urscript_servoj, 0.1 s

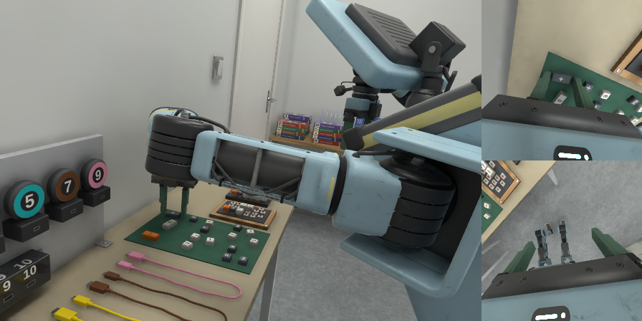R joints 152 43 -81 129 -55 98 -90, 331 -156 233, 0 0 -100, 0 -100 0, 110. L joints 128 31 -102 74 -83 82 -12, 625 220 23, 0 0 -100, -80 -59 0, 44. Torso joints 318. Base. Camera -35 717 398, 64 -72 -27, -73 -68 10
servoj([2.6576, 0.7515, -1.4161, 2.2481, -0.9567, 1.7089, -1.5707]) # right
rq_move(0) # right
servoj([2.2311, 0.5494, -1.7758, 1.2928, -1.4558, 1.4375, -0.2064]) # left
rq_move(153) # left
set_torso([0.318])
set_base([0.000, 0.000, 0.0000])

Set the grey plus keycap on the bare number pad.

servoj([2.2233, 0.5476, -1.7770, 1.2892, -1.4606, 1.4304, -0.2069]) # left
